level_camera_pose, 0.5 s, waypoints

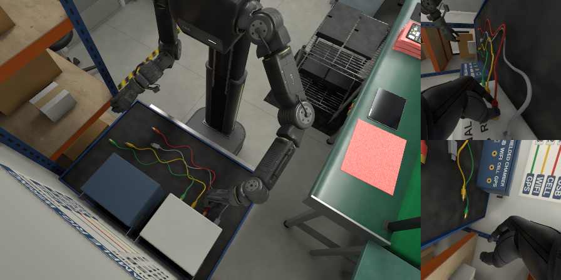R -348 824 539, -81 57 14, -17 0 -99, 13, tips 13 22 105, 13 57 106, 5 37 63, -8 34 56, -18 33 50. L 10 899 157, -47 65 -60, 79 0 -61, 2, tips 14 -29 105, 13 -49 106, 5 -38 53, -8 -36 47, -18 -35 43. Base. Camera 958, 2 90 43, 100 -3 0
R413706385419557514483500401013t500500500i500500500m500500500r500500500l500500500 L503725289453565440579500439002t500500500i500500500m500500500r500500500l500500500 B500500500

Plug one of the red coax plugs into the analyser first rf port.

Rm501500500l500499499 L502725288453565440579500439000t500485494i503516494m500501501
